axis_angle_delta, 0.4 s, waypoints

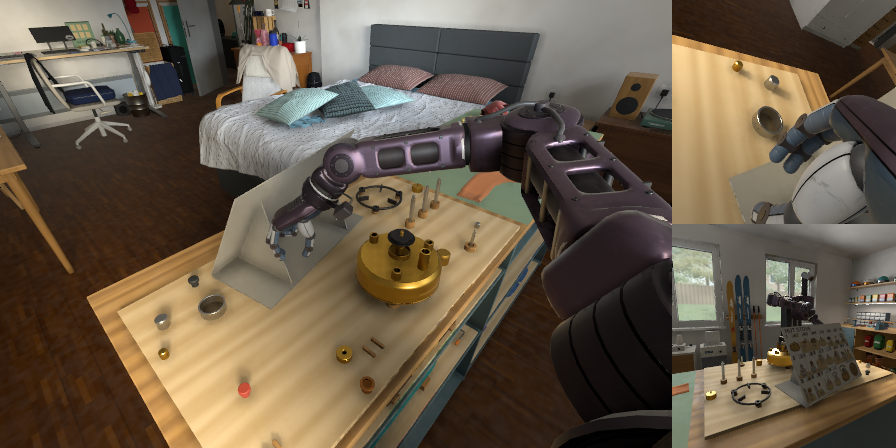R 484 -354 179, 0 0 -100, 87 50 0, 30, tips 13 19 104, 20 61 105, 5 62 105, -8 34 55, -18 33 50. Base. Camera 188 20 573, 39 -72 -58, -88 -48 -1

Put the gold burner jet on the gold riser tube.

position: 9.4 11.7 -3.0; rotation: 0.06 -0.95 -0.30 0.4; gripper: 3.0; thumb: 0.0 0.0 0.0; index: 0.0 0.0 0.0; middle: 0.1 -0.1 0.0; ring: 0.0 0.0 -0.1; little: 0.0 0.0 0.0
base: 0.0 0.0 0.0
